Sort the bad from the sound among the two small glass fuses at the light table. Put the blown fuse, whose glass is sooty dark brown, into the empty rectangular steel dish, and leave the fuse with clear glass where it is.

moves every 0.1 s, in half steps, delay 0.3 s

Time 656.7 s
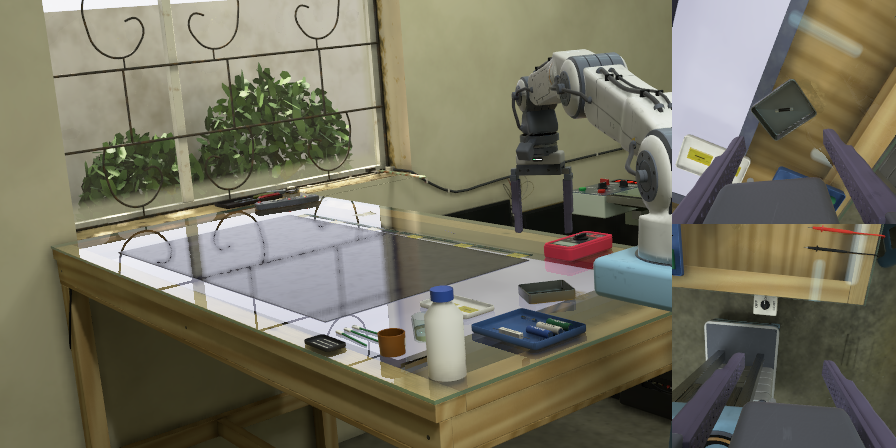C511 R662547654500600500582500557080e677461586 L587594686500600500591500458080e594522613

hold
hold
hold
hold
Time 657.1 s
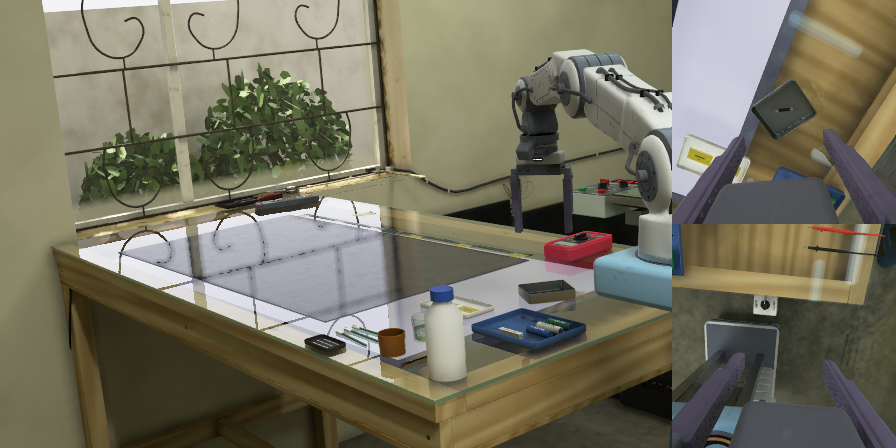C511 R662547654500600500582500557080e677461586 L587594686500600500591500458080e594522613

done
